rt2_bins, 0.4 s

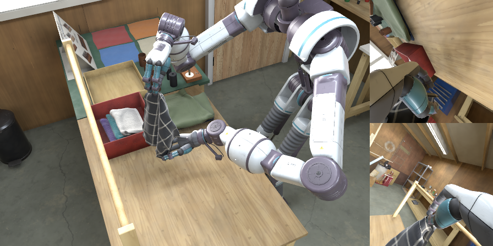R 680 103 489, 36 39 -85, 57 63 53, 0, tips 23 51 154, 31 69 155, 5 60 154. L 687 134 162, 98 16 -11, -9 88 47, 44, tips 21 -26 153, 30 -90 155, 6 -90 154. Base. Camera 868 1005 1221, -22 -67 -71, -94 35 -4

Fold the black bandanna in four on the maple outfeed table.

0 128 128 128 128 128 128 255 128 128 128 128 128 128 128 128 128 128 128 128 128 128 128 181 128 123 128 128 132 128 128 132 128 128 128 128
